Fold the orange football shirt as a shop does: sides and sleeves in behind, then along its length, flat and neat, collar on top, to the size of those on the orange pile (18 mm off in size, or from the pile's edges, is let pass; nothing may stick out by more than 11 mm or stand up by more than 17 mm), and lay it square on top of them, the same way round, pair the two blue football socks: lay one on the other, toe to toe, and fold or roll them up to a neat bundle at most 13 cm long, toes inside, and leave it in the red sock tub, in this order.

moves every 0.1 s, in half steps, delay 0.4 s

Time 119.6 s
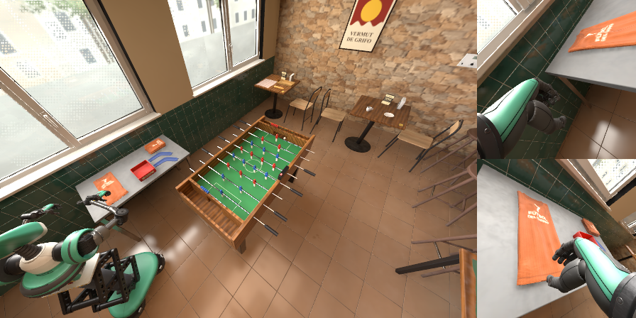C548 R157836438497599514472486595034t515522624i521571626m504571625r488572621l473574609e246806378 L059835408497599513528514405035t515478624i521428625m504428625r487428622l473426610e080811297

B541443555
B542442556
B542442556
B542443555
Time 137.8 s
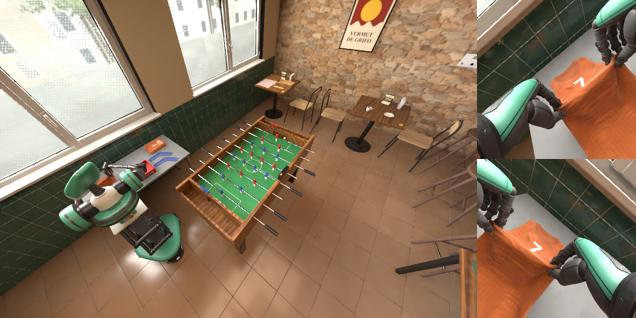C548 R127836504493599492413498549002t516535625i522552626m506553625r488547622l472549609e236802498 L102836473507599507566501425002t516467625i522450626m508450625r487453622l473451609e145817376

hold
hold
L498500498
hold
hold
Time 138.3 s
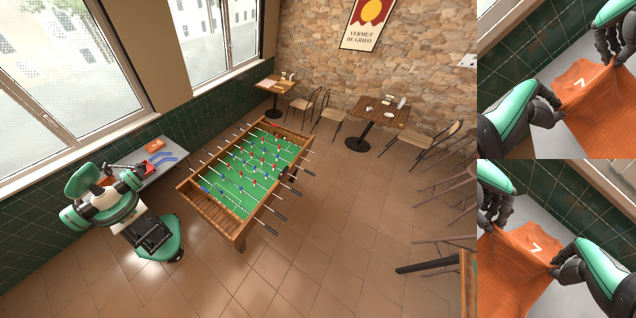C548 R127835503493599492413498549002t516535625i522552626m506553625r488547622l472549609e236802498 L102835473507599507566501425002t516467625i522450626m508450625r487453622l473451609e145817376

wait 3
R500498500 L500498500
R498492502 L500490502
R496482504 L498482504
R494474506 L494476506
R494470506 L492472508
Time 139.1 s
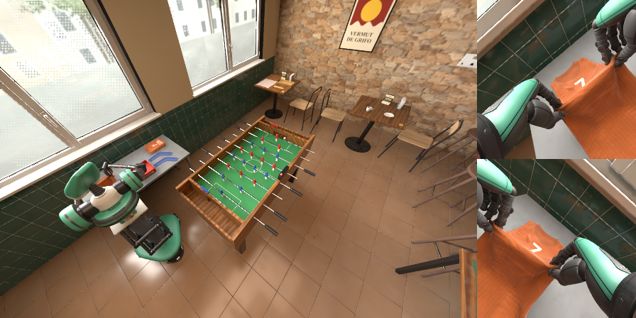C548 R127835503493599492413498549002t516535625i522552626m506553625r488547622l472549609e236802498 L102835473507599507566501425002t516467625i522450626m508450625r487453622l473451609e145817376

R494466506 L492466508502500500500
R492462508e490476505 L494462508
R492458508 L494458508
R494454506 L494456508
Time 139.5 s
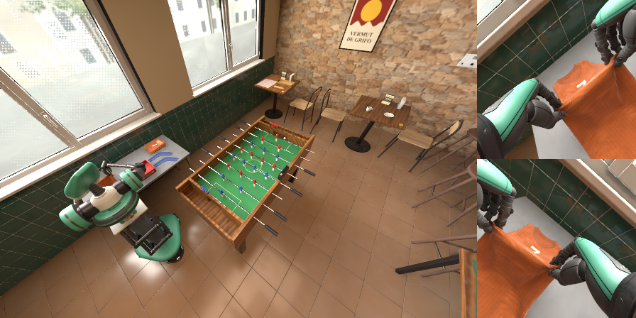C548 R126832504493599492413498549002t516535625i522552626m506553625r488547622l472549609e235801499 L101831474507599507566501425002t516467625i522450626m508450625r487453622l473451609e145816377

R494454504 L494454506
R496450504 L496452504
R498450502 L498450502
R500448500 L500448500502502500500
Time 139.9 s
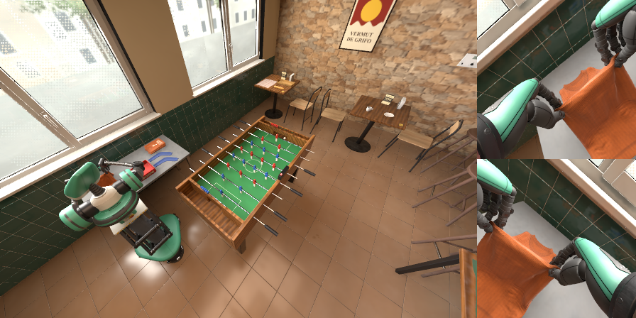C548 R124822506493599492413498549002t516535625i522552626m506553625r488547622l472549609e232795500 L099822476507599508566502424002t516467625i522450626m508450625r487453622l473451609e142811381

R502448498 L500448500
R502450498 L502450498500500500500
R502452498 L502452498
R504454496 L502452498
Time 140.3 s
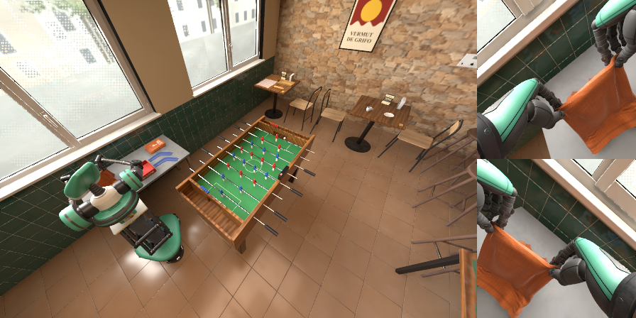C548 R124812507493599492413498549002t516535625i522552626m506553625r488547622l472549609e229791500 L099812476507599509565502424002t516467625i522450626m508450625r487453622l473451609e140806384

R504454496 L504456498
R504458496 L506460496
R504462496 L504462496
R504466494 L504466494
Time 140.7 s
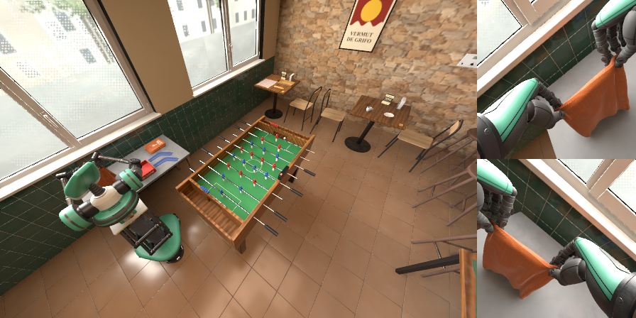C548 R124803506493599492413498549002t516535625i522552626m506553625r488547622l472549609e228788501 L099803476507599509565502424002t516467625i522450626m508450625r487453622l473451609e138803386

R506472494 L504472496
R504478496 L504478496
R504488498
hold
